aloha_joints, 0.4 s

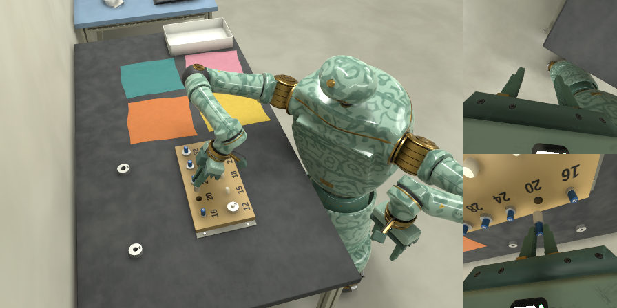R joints 133 45 -100 115 -144 122 -115, 583 -250 109, 38 -32 -86, 64 77 0, 14. L joints 140 65 -92 118 163 -134 86, 460 300 153, -1 1 -100, -34 -94 -1, 57. Torso joints 124. Base. Camera 1147 353 1078, -53 -44 -72, -64 77 0
[2.439, 1.129, -1.608, 2.061, 2.844, -2.346, 1.505, 0.52, 2.327, 0.780, -1.749, 2.005, -2.508, 2.122, -2.010, 0.12, 0.124, 0.000, 0.000, 0.000]

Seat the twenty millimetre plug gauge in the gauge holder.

[2.451, 1.129, -1.609, 2.059, 2.857, -2.353, 1.511, 0.52, 2.322, 0.760, -1.816, 2.022, -2.483, 2.033, -1.905, 0.00, 0.121, 0.000, 0.000, 0.000]
